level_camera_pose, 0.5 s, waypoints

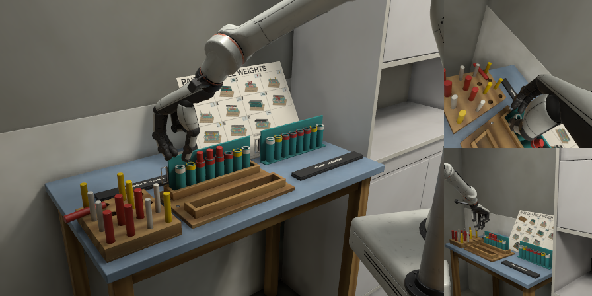R -113 407 965, 0 100 0, -86 0 51, 23, tips 21 45 176, 34 88 178, 8 89 178, -14 57 90, -31 57 82. Base. Camera 1357, -1 38 93, 100 1 0
R472602491500600500414500551023t500500500i500500500m500500500r500500500l500500500 B500500500

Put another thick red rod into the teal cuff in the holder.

R445604461500600500414500550023r500500504l501499502
